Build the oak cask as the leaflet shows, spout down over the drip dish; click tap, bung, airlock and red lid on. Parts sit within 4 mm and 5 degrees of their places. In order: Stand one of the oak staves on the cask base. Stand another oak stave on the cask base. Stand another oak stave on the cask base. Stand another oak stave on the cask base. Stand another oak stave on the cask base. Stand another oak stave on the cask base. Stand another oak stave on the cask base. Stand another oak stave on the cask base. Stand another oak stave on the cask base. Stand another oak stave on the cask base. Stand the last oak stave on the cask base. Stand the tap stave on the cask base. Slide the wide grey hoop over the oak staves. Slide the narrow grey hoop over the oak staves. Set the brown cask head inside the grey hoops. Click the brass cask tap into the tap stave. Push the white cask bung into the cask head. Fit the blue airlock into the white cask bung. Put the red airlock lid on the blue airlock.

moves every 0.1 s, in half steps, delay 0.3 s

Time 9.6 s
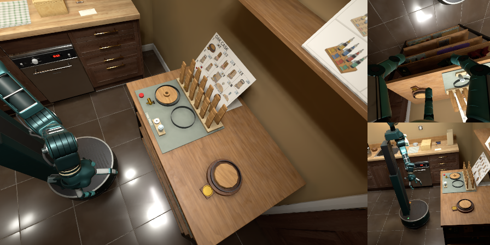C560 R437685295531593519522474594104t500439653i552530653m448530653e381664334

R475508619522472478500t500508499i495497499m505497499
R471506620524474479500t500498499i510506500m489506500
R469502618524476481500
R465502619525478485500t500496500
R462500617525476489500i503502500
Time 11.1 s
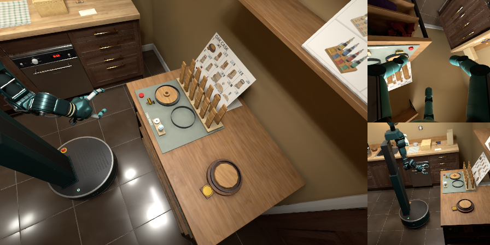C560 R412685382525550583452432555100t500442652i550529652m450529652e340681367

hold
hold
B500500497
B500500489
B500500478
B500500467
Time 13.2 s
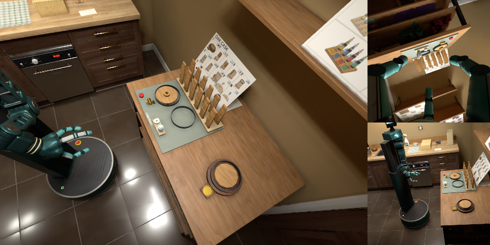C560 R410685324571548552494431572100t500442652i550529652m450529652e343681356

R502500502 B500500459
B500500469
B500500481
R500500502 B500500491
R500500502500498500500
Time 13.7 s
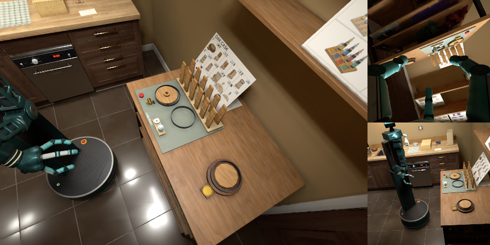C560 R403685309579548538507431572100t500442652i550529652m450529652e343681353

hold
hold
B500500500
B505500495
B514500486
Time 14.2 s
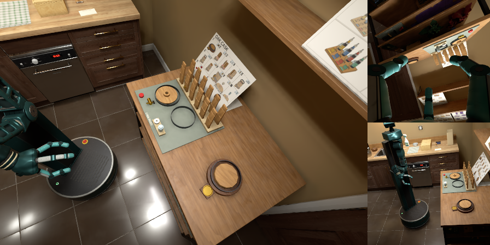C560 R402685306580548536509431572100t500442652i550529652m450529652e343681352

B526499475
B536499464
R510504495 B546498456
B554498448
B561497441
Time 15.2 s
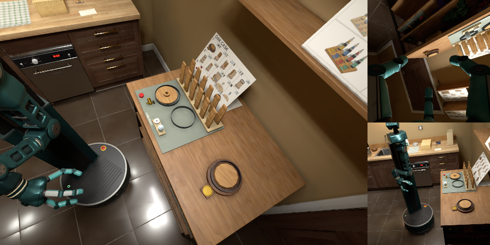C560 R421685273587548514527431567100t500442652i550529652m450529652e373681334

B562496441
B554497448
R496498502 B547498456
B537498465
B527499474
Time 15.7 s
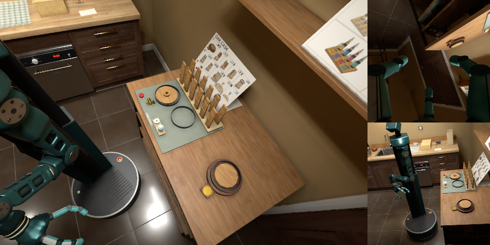C560 R431685239587548494542431559100t500442652i550529652m450529652e398681310

B516499486
R499498506
hold
hold
hold
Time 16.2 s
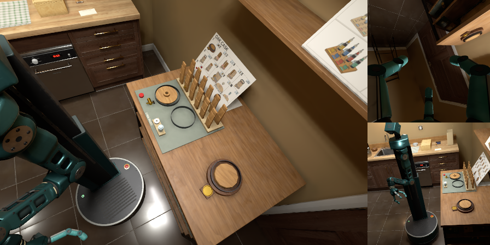C560 R433685224586548486548431555100t500442652i550529652m450529652e409681295

hold
hold
B501500502
B502500508
B505500519
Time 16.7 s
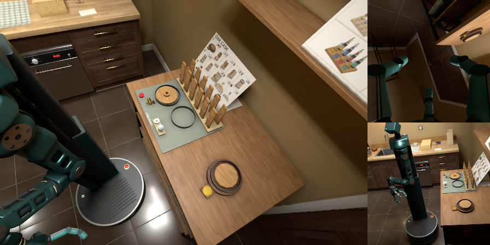C560 R433685225587548485547431555100t500442652i550529652m450529652e409681295

B509500531
B513500543
R506502497 B515501553
B518501562
B520501569
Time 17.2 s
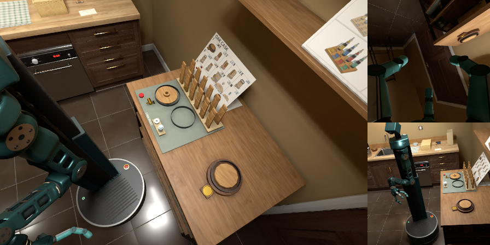C560 R439685225587548490544431558100t500442652i550529652m450529652e411681294

B522502575
B523502582
B524502584
B525502585
B525502585
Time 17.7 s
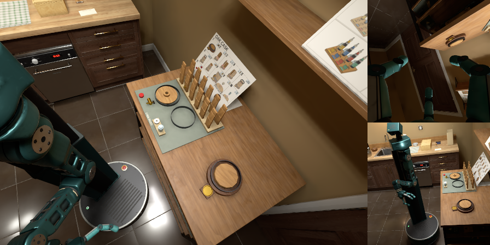C560 R468685232587548514527431567100t500442652i550529652m450529652e423681291

B524502583
B523502579
B522502573
B520502566
B517502559
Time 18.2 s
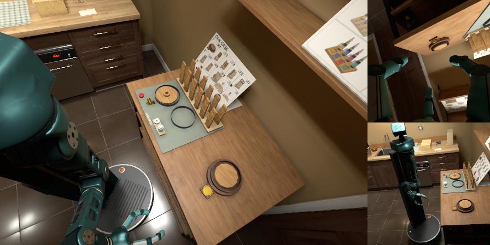C560 R497685248579548539507431572100t500442652i550529652m450529652e436681291

B514501548
B511501537
B508501526
B505501516
R498498498
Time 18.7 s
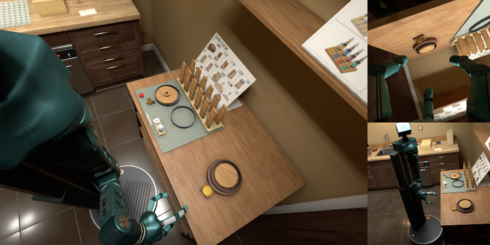C560 R512685262570548553493431572100t500442652i550529652m450529652e443681293

hold
R498500498
hold
hold
hold
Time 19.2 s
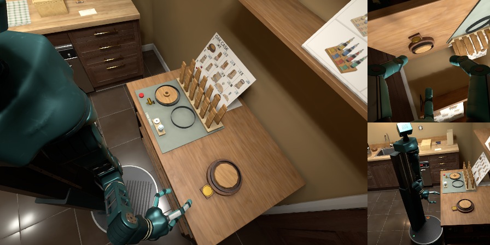C560 R514685265568548555490431572100t500442652i550529652m450529652e446681294

B500500500
hold
hold
R511502527517504504500t500506500i495497500m505497500
R524504558535508508500t500512500i490494500m510494500
R537506584550512513500t500512500i489494500m511494500
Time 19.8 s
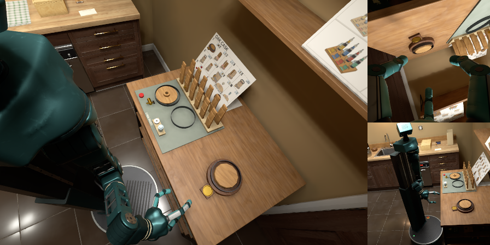C560 R514685265568548555490431572100t500442652i550529652m450529652e446681294

R541506600556514518500t500511500i489494500m511494500
R542506608559514524500t500511500i490494500m510494500
R540504608557512526500t500511500i490494500m510494500
R538504607554510530500t500512500i490494500m510494500
R538502607552508535500t500512500i490494500m510494500
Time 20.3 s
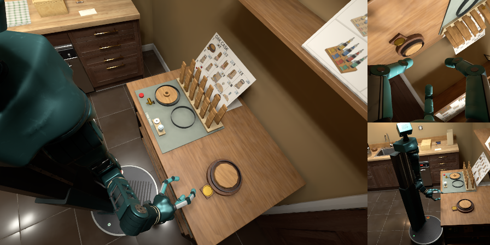C560 R521686281569535563502412547075t500455652i539523652m460523652e443681297

R536500605549508539500t500511500i490494500m510494500
R533500603545506541500t500507498i491495497m509495497
R532498605539506544500t500501500i499499500m501500500
R532496605535504546500t500501500i498499500m502499500
R530494605530504551500t500511496i487492495m513493495
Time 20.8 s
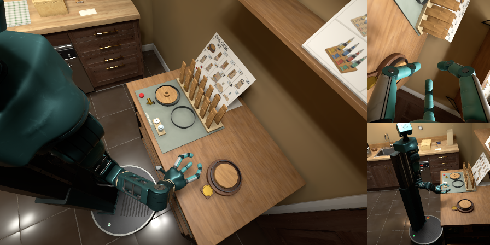C560 R531686309568523570532405500040t500473652i525514652m475514652e442681294

R530494605526504554500t500501501i500500501m500500501
R528492608520502556500t500503499i496498498m504498498
R528490610514502557500t500495502i506504503m494503503
R526488612508504559500t500497501
R524488614501506560500
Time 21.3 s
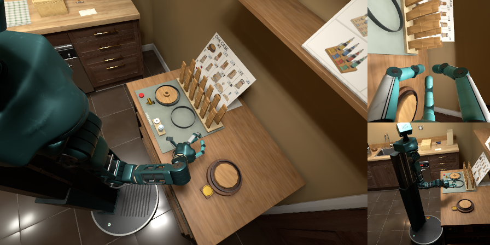C560 R538686337560530574567432472018t500482650i514508649m485509649e454681292

R521486616493506561500
R517482621485508562500
R513480621474510561500
R509480620464512556500
R504480610455514549500
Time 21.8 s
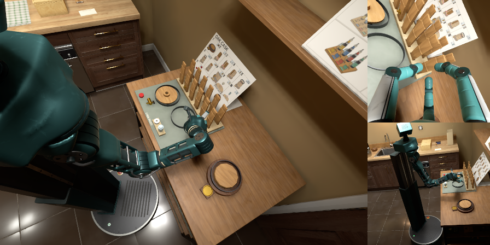C560 R544684369539558572592481466030t500476652i520512652m480512652e483672305

R497480599448516540500
R493482583446516526500
R494486571447516516500
R494490553456514507500
R496490539468512499500
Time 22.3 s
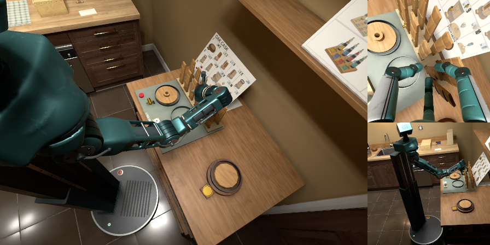C560 R544681397513591539589507455031t500476652i520512652m480512652e502647333

R499494524481508496500
R499496512489506495500
R500500504
hold
R502498502
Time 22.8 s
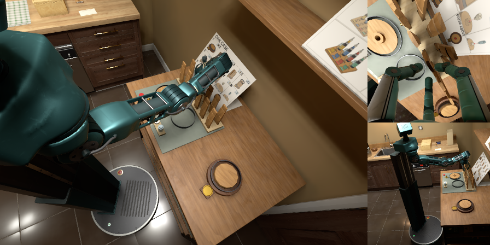C560 R543679407511599508584495446031t500476652i520512652m480512652e504629347

hold
hold
hold
R500512498
R500524496
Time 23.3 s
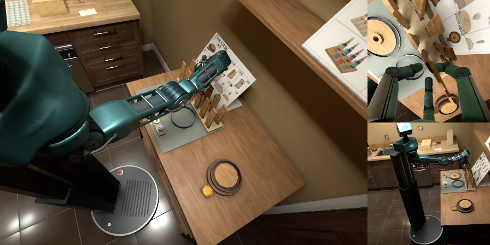C560 R543679408513599506583493445031t500476652i520512652m480512652e504627348

R500528496
R500522500
R500516500
R500510500
hold
hold
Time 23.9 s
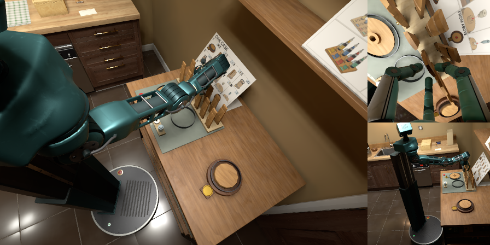C560 R543685407513599506583493445031t500476652i520512652m480512652e503629347

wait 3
Rt500505500i496498500m504498500
hold
Rt500505500i496498500m504498500
Rt500505500i496497500m504498500
Rt500505500i496498500m504498500
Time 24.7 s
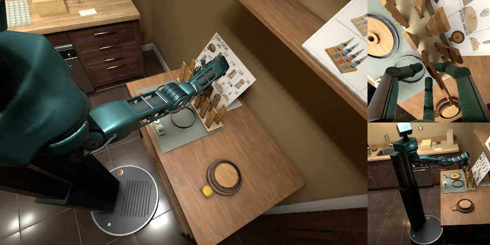C560 R543685407513599507583493445027t500479652i519511652m481511652e503629347

Rt500505500i496497500m504498500
Rt500505500i495497500m504498500
Rt500500499i499500500m504497500
Rt500504498i493496496m505497497
Rt500514492i481489487m517490489
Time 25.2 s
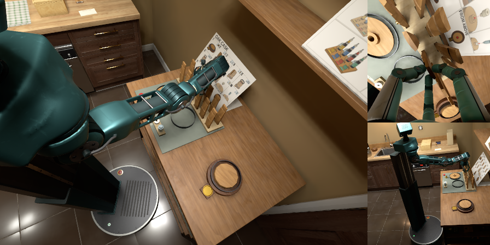C560 R543685407513599507583493445015t500485653i514508653m486508652e503629347

Rt500523487i470483478m526485480
Rt500524485i467481473m528484477
Rt500517489i465480471m525486480
Ri466480473m524487481
Rt500515490m524488481
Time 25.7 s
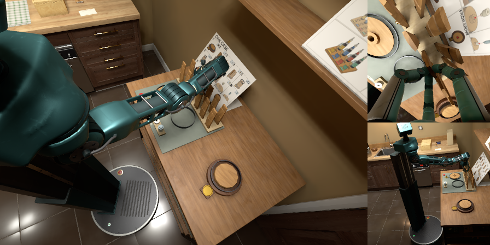C560 R543686407512599506583493445004t500494649i514508653m493504650e503629347

Rm524488481
Rm524488481
R496492498t501515490i466480472m524489481
R487480493t501515490m524489481
R479472490t501515491m524490482
R474470487t501515491m525490482
R479462488500504504500t501515491m525491482
R491446491503512508500t501515491m525491482
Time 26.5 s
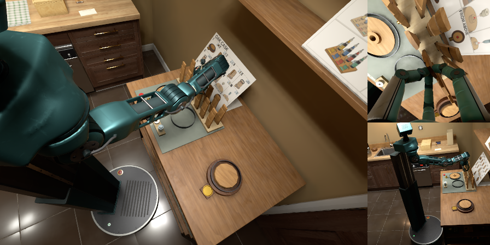C560 R542684407512599506583493445004t500494649i514508653m493504649e503631347

R510420495504520514500t501515490i465480471m525491481
R526398499506524517500t501515491m525492482
R538382500506522519500t502514491m525492482
R542378499506516515500t502514491m525492482
R549380491507508507500t502514491m525492482
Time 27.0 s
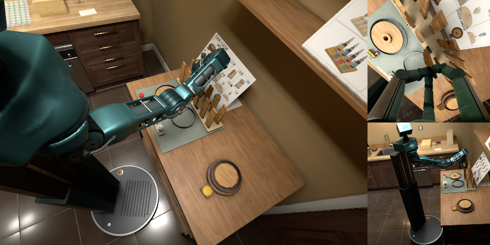C560 R539668404507599508577500437003t500494649i514508653m493504650e505629346

R558386482508498497500t502514491i465480470m525493482
R575408470508486485500t502514491m525493482
R590440458509476471500t502514492m525493483
R599472449508468461500t502513492m525494483
R597496447505462457500t502513492m525494483
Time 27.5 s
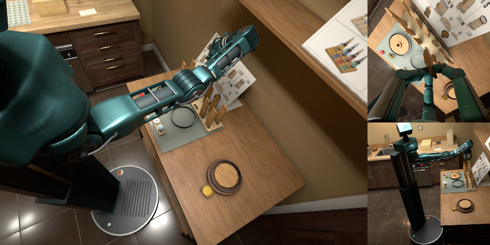C560 R550640403500599513571509430003t500494649i514508653m493504650e514606345

R589512448501458458500t502513492i465480469m525494483
R583524447497456458500t502513492m525494483
R572534444494454460500t502513492i464480469m525495483
R564544443490450463500t502513492m524495483e516512476
R556550440484446466500t502512493m524495484e516508476
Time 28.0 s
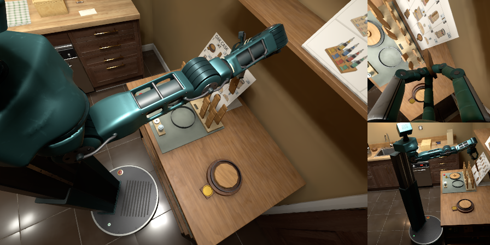C560 R575633391526594522588487454003t500494649i514508653m493504650e520589336

R547550437483444470500t502512493m524496484e514512478
R541552431479444474500t502512493m524496484e513524472
R533550430478442478500t502512493i464479468m524496484e511524475
R526544429476440481500t502512493m524496484e512518477
R520542425474438485500t502512493m524497485
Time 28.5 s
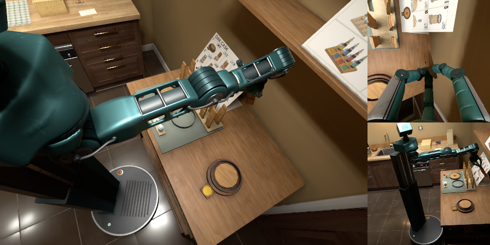C560 R593646374542585531589454505003t500494649i514508653m493504650e525593328

R514534422475438489500t503511493m524497485
R511532420473438493500t503511494m524497485
R507530421473438495500t503511493i464479467m524498485e505538475
R505526421471436495500t503511493m524498485
R503526421472436497500t503511493m524498485
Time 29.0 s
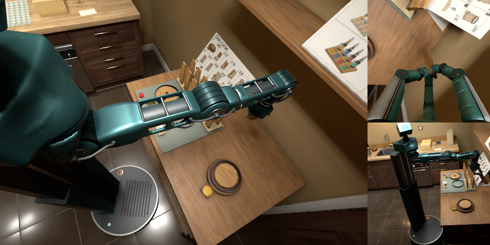C560 R599657354536587534564450559003t500494649i514508652m493504650e528599321

R502524423474438499500t503511494m524498486
R500524424474436501500t503510494m524499486
R498524424472436501500t503510494m524499486
R496524426472436503500t503510494m524499486
R496526426472434503500t503510494m524500486
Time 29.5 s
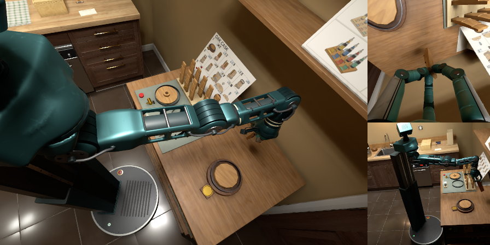C560 R600664335521593530523466591004t500494649i514508652m493504650e528609316

R494524430474436505500t503510494i464479466m524500486
R491522435474440505500t503510494m524500486
R492518447476450505500t503510494m524500486
R494516460482462504500t503510494m524500486
R495510474488474501500t503510494m524500486
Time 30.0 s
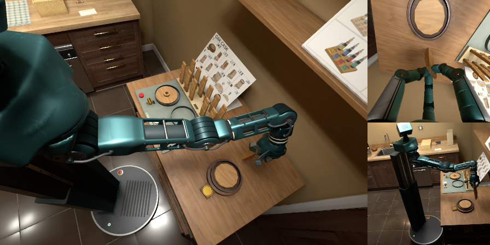C560 R598671313504599512462490592004t500493649i514508652m493504650e526626309

R496506486494486501500t503510494m523500486
R497502494496494500500t503510494m523500486
R500500498t503510494m523500486
Rt503510494m523500487
Rt503510494m523500487
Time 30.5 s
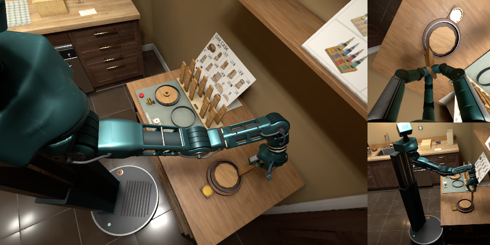C560 R597674305500600501440500580004t500493649i514508652m493504650e523632307

Rt503510494m523500487
Rt503510494m523500487
Rt503510494m523500487
Rt503510494m523501487
Rt503510494m523501487
Rt503510494m523501487
R504500498498502500500t503510494m523501487
R504504498498504500500t503510494m523501487
R502506500t503510494m523501487
R496510500t503510494m523501487
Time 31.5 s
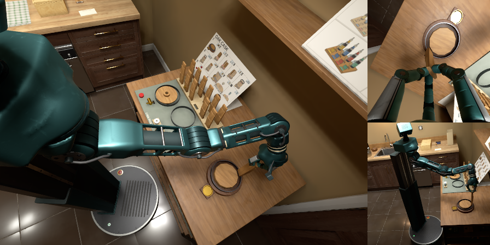C560 R597674305500600500439500580004t500493649i514508652m493504650e523632307

R492514499t503510494m523501487
R492518499t503510494m523501487
R498516500t503510494i463478466m523501487
R502516500t503510494i463478466m523501487
R502516500t503510494i463478466m523501487
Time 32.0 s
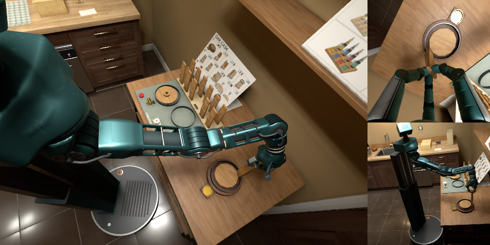C560 R597677305500600499441501581004t500493649i514508652m493504650e523632307

R502514500t503510494i463478466m523501487
R500510500t503510494i463478466m523501487
R500506500t503510494i463478466m523501487
Rt503510494i463478466m523501487
Rt503510494i464478466m523501487
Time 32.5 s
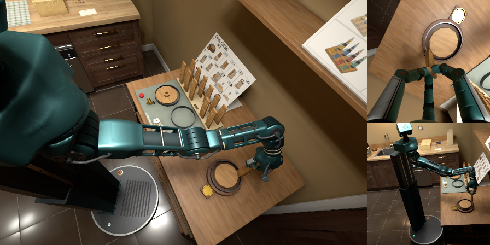C560 R597681305500600499441501581004t500493649i514508652m493504650e522633307

Rt503510494m523501487
Rt503510494m523501487
Rt501505497i479487486m510498495
Rt500500501i499500500m501500500
Rt500499500i501500500m499501500
Rt500498500i501500500m498501500
Rt500498499i500500499m498501499
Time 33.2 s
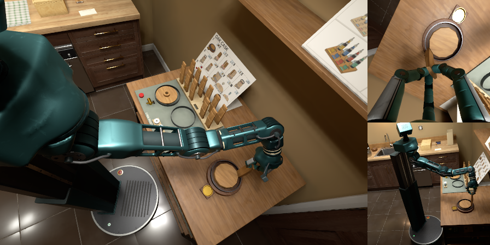C560 R597681305500600499441501581005t500493650i515508652m493504650e522633307

Rt500497500i501500499m498501500
Rt500489501i505503499m491505501
Rt500486502i506504499m490506502
Rt500490502i504502500m492505502
Ri500500501
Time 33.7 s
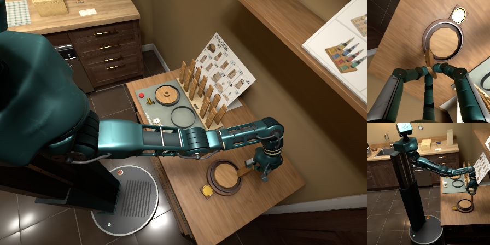C560 R597681305500600499441501581014t500488650i518510652m489506650e522633307

R500500500i498499501m498501501
Rt500500501
hold
hold
hold
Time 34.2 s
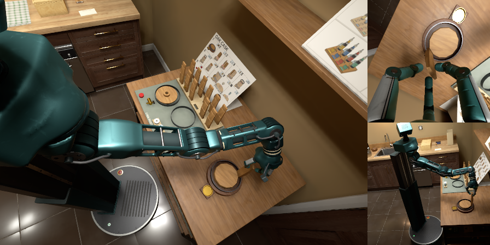C560 R597681305500600499441501581029t500477652i520512653m481511652e522633307

R500480500t500498500i501501500m498501500
R498462502
R492450519500498502500t500499500
R482452540498496504500
R470460574498492504500
R456474599499490506500
R448486616499488506500
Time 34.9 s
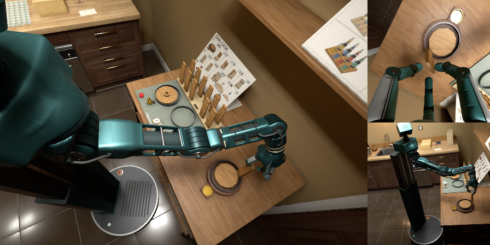C560 R596674307499600499440500580031t500476653i521512653m479512652e523631309

R446494618498486504500
R443502619500484504500
R442504617500484502500
R442508617502482500500
R440512617502482498500
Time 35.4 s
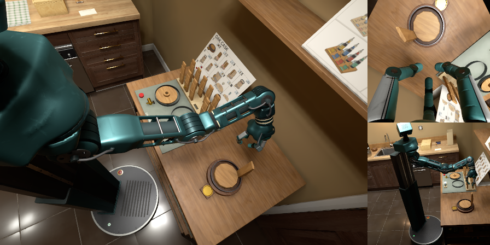C560 R584669334496600497432499573031t500476653i521512653m479512652e516634325

R440518613504482498500
R443522607504482496500
R451532588504484496500
R463538564504488498500
R480540536504492498500
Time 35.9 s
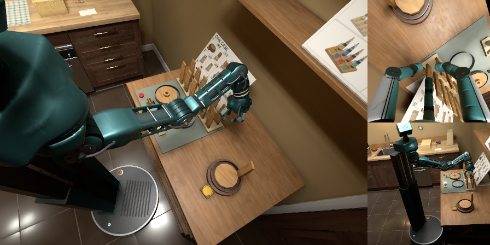C560 R570671361497600498422499563031t500476653i521512653m479512652e508636337

R492540517
R498536504
R500528502
R500518500
R500510500
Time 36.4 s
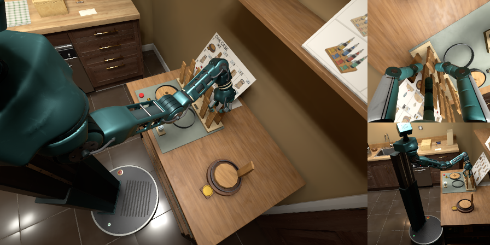C560 R561682376500600500416500555032t500476653i521512653m479512652e500640342

hold
R500502498
hold
hold
hold
